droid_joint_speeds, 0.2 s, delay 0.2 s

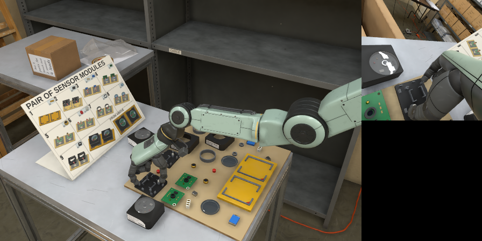R joints 7 41 44 22 -54 -39, 811 -4 36, 0 0 -100, 91 41 0, 42, tips 19 14 149, 19 97 150, 8 53 82, -14 49 73. Torso joints 832. Base. Camera 416 696 829, 30 -76 -58, -94 -34 -3

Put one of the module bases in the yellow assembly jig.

[0.00, -0.07, 0.28, -0.05, -0.19, 0.09, 0.76, 0.000, 0.000, 0.000, 0.000, 0.000, 0.000, 0.000, 0.005, -0.008, 0.000, 0.004, -0.010, 0.000, 0.000, 0.000, 0.00]
